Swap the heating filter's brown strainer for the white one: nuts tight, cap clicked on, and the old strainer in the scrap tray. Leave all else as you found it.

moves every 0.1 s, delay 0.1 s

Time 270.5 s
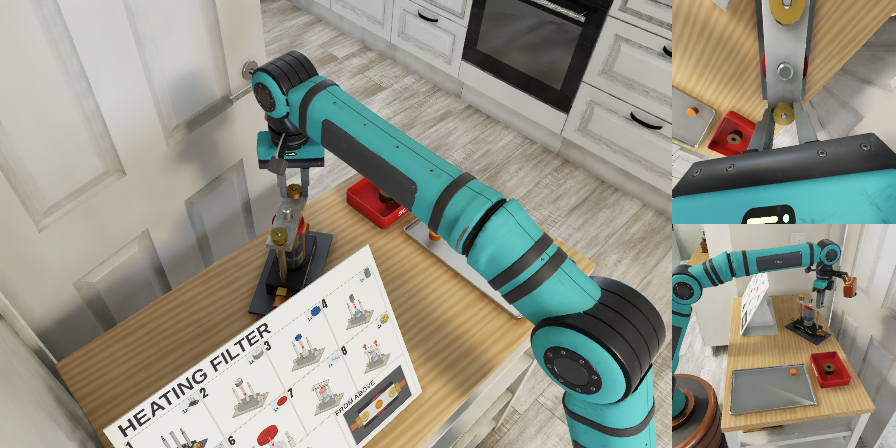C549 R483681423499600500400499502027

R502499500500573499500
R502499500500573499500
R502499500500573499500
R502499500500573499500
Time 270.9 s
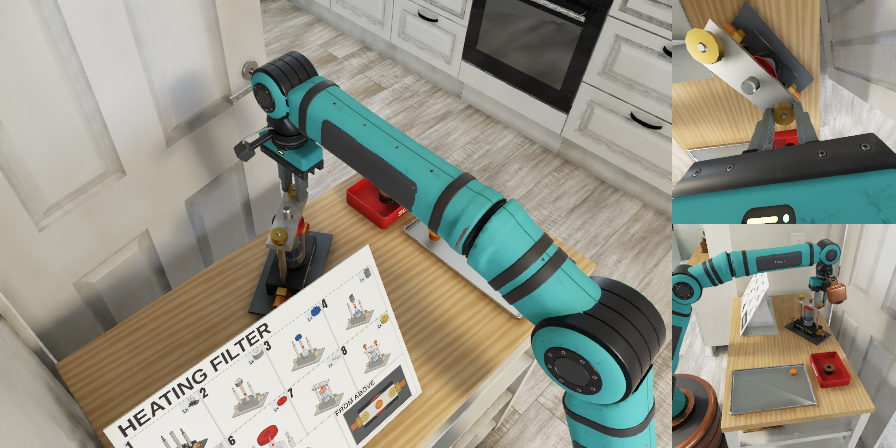C549 R483681423499600500433499574027

R502499500499573499500
R502499500499573499500
R502499500499566499500
R502498500499546500500
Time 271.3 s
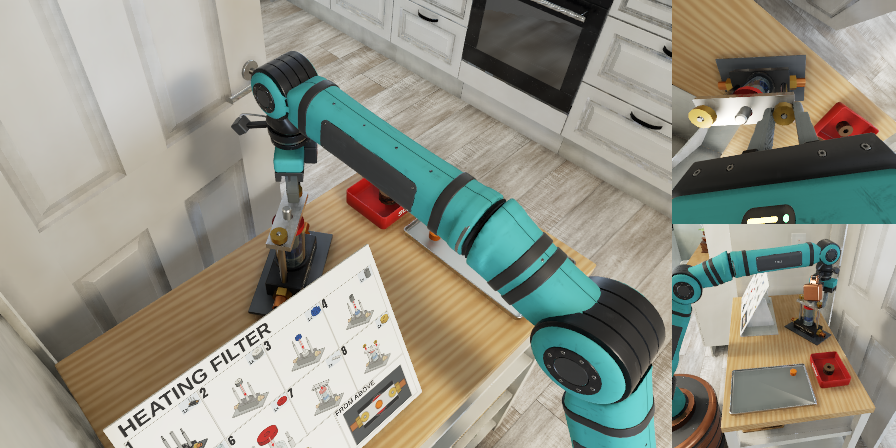C549 R483681423500600501509499600027

R502498499499524500511
hold
hold
hold
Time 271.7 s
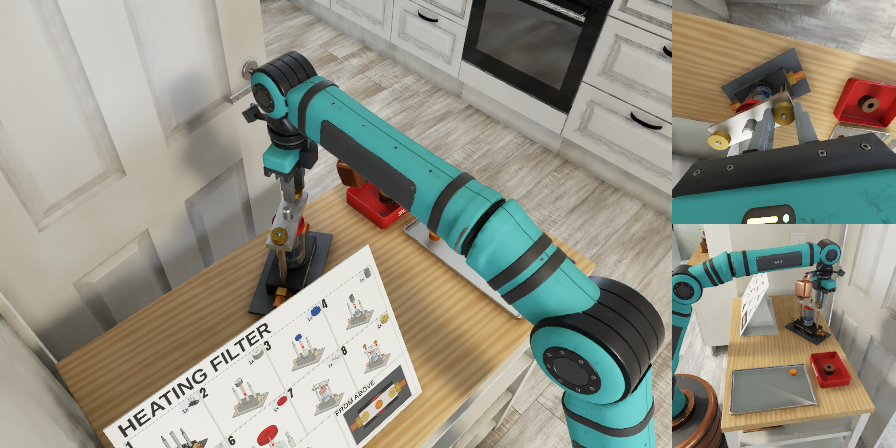C549 R483681423500600500538500592027

hold
hold
R501499500500493500500
R501499500500473500500
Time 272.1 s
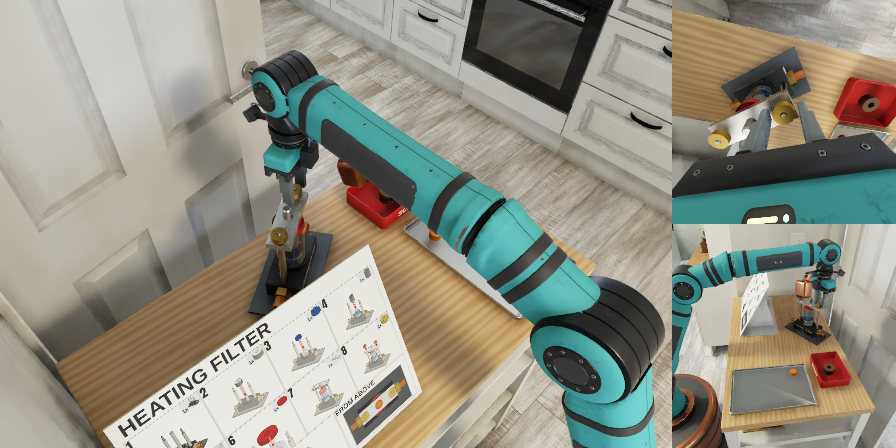C549 R483681423500600500538500593038

R501499500500451500500
R501499499500435500500
R502499499500429500500
R502498499500427500500
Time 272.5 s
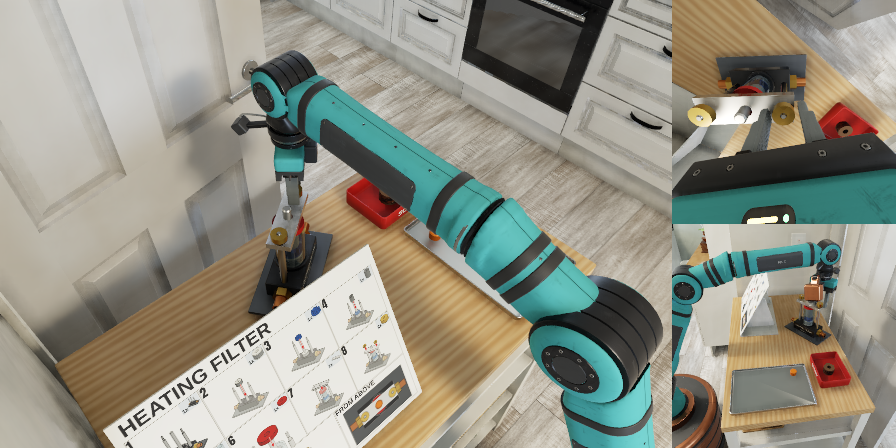C549 R483682423500600500487500599038

R502498499500427500500
R501498500500427501500
R501499500500427501500
R501498500500427501500
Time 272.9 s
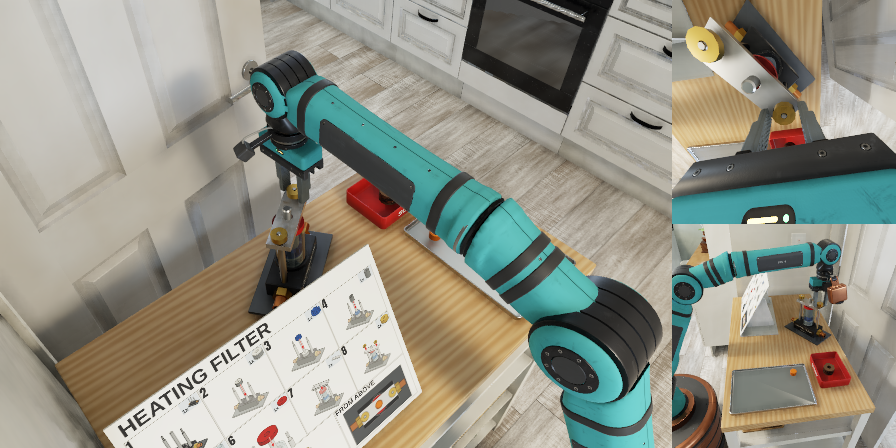C549 R483681423501600500419501559038

R502498499500427501500
R502498499500428501500
R502498499500428501500
R501499500500428501500
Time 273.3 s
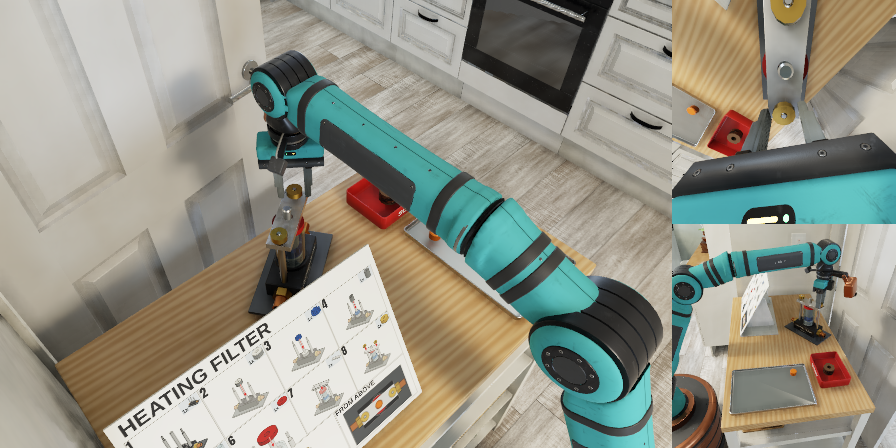C549 R483681423500600500402500481038

R501499500500427501500
R501499500500427501500
R502498499500427501500
R502498499500427500500
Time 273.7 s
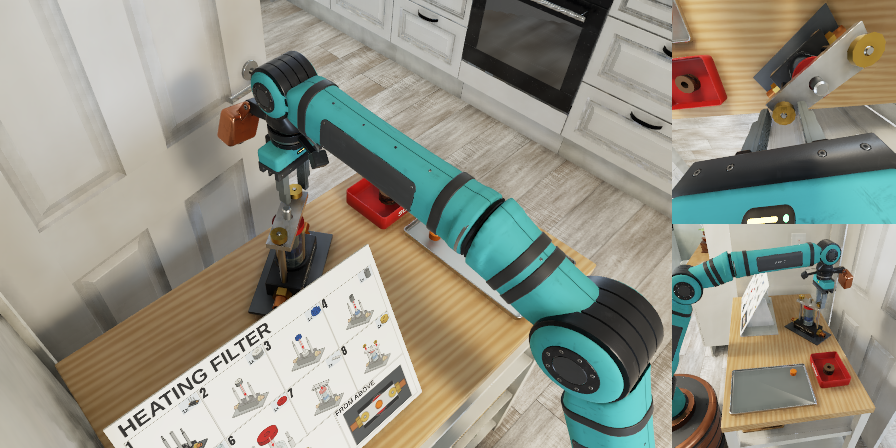C549 R483681423500600500446500416038

R502498499500427500500
R501499500500427500500
R501499500500428500500
R501499500499428500500
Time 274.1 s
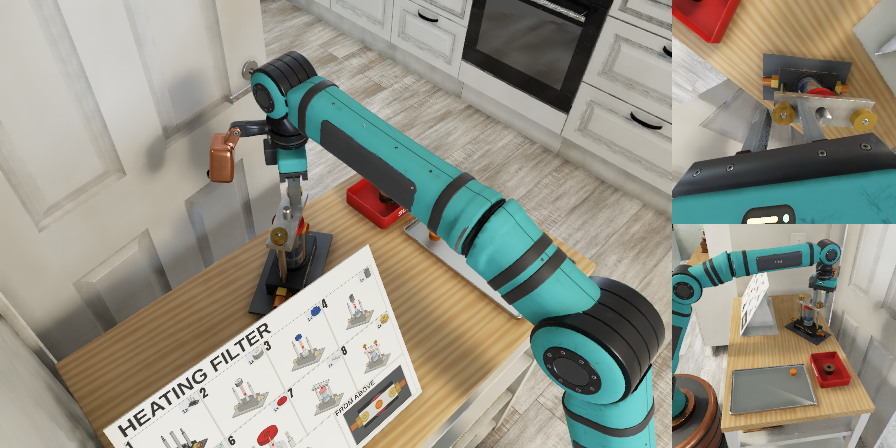C549 R483681423500600500525500403038

R501498499499431500500
R501498499499439500500
R502498499500453500500
R502498500500471500500
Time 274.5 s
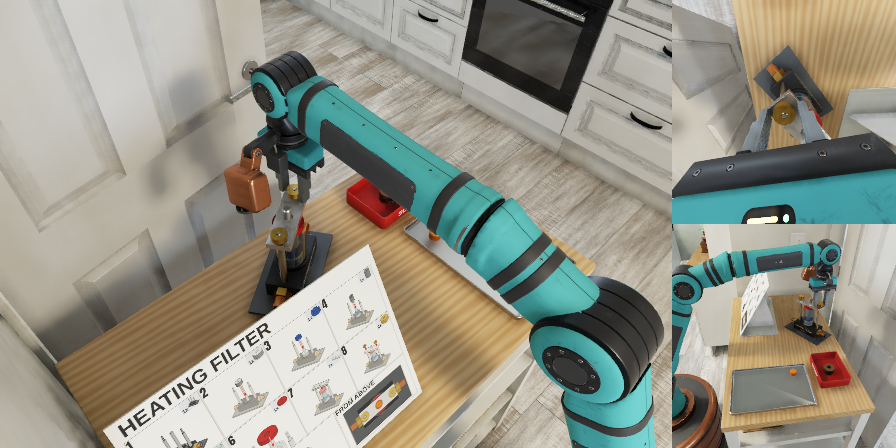C549 R483681423500600500584500446038

hold
R501499500
hold
hold
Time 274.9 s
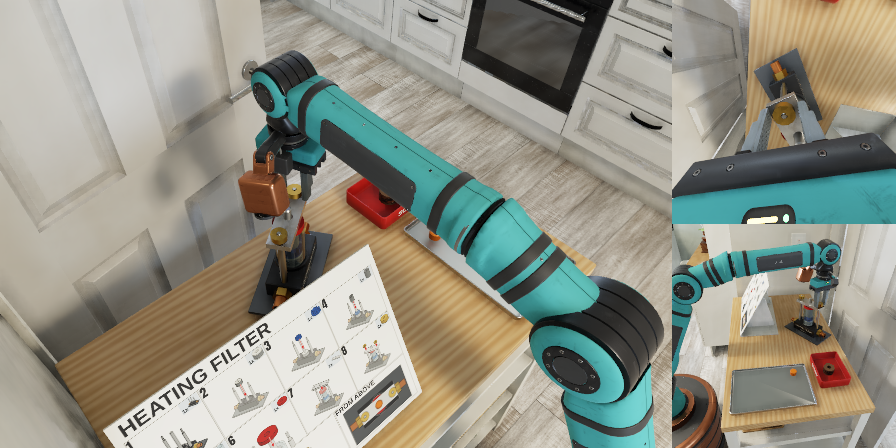C549 R483681423500600500593500462038

R502498499500500500462
hold
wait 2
R501498499500501500500
R501498499500516500500
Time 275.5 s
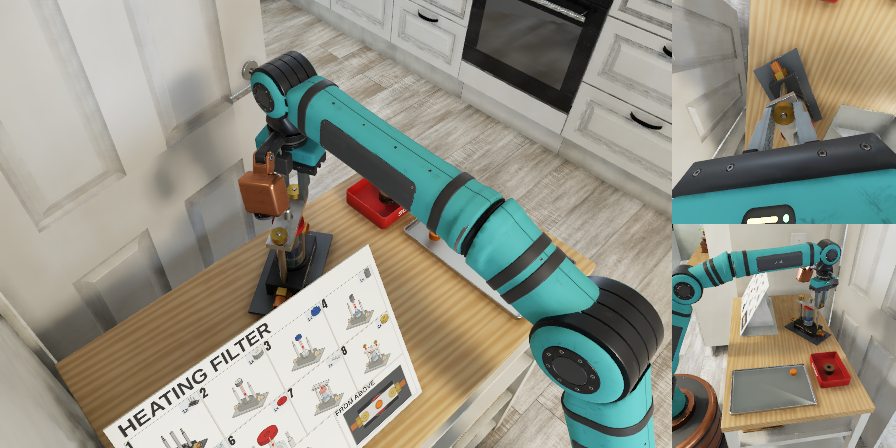C549 R483681423500600500593500462027

R501498499500538500500
R501498500500558500500
R501498500500569500500
R501498500500572500500
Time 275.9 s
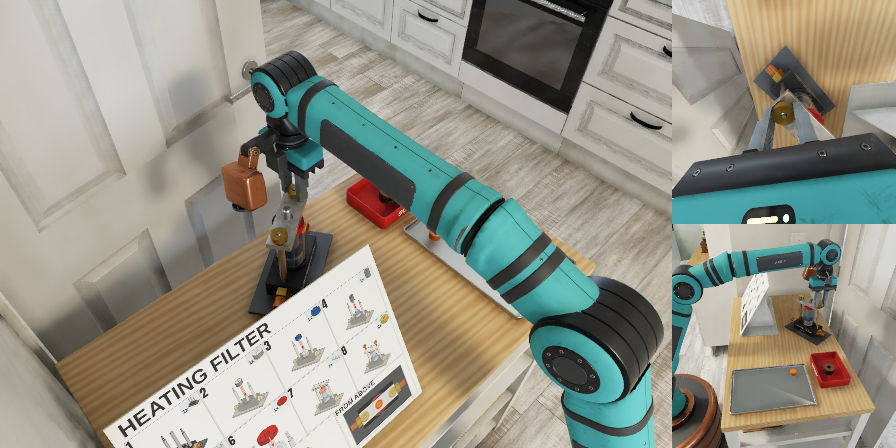C549 R483681423500600500570500428027

R501498500500573500500
R501498500501573500500
R501498500501573500500
R501498500501573500500
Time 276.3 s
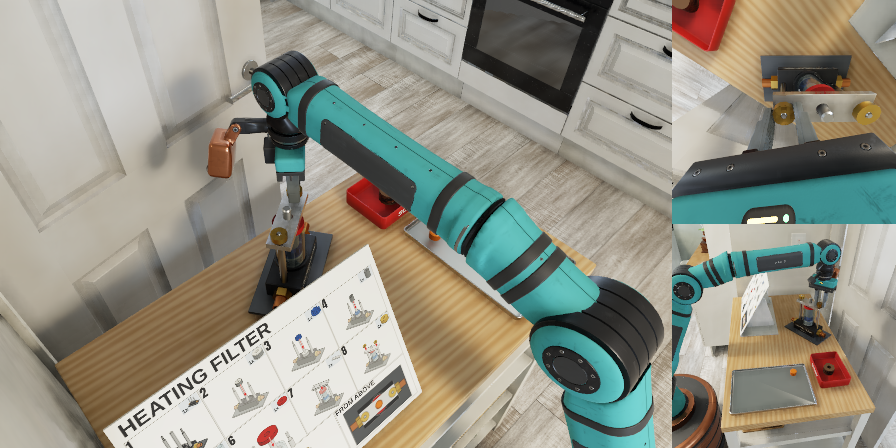C549 R483681423500600500495500400027

R501498500501573500500
R501498500501573500500
R501498500500572500500
R501498500500572499500
